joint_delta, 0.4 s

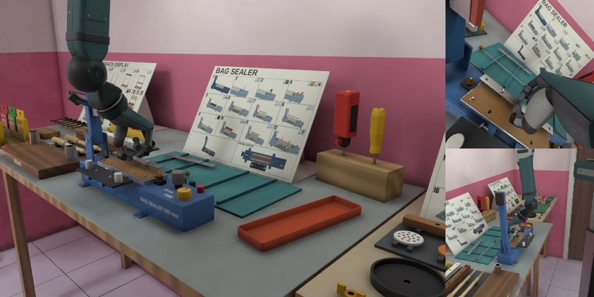R joints 47 80 108 -44 4, 373 -305 875, 1 4 -100, 65 -76 -3, 4, tips 18 32 107, 18 59 108, 6 44 66. Torso joints 936. Base. Camera -499 -459 1138, 96 -5 -26, -6 -100 -1

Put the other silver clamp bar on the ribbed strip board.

R501492509500499497t500503498i501495498m500501499 B500500500
